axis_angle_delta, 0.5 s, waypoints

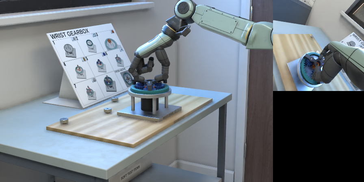R 477 123 120, 0 2 -100, 79 62 1, 18, tips 23 30 129, 23 81 131, 8 53 80, -13 50 71. Camera -422 1288 451, 62 -75 -24, -78 -63 -2

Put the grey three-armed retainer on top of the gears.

position: 0.0 0.0 0.1; gripper: 1.9; thumb: 0.0 -0.1 0.0; index: 0.0 0.1 0.0; middle: 0.0 0.0 0.0; ring: 0.0 0.1 -0.1
